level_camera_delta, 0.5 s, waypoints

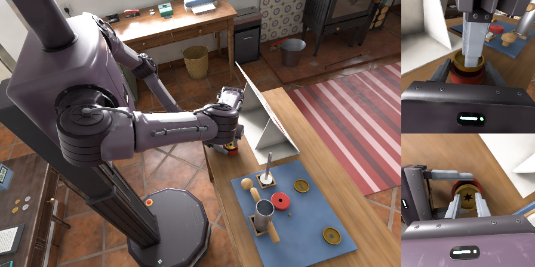R 27 868 646, 1 100 0, 91 -1 -42, 30. L 22 892 650, 81 24 -54, -56 0 -83, 70. Base. Camera 1703, -10 77 63, 99 13 0

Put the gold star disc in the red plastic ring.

R500518500500500501505 L500502501501498501490 B500500500
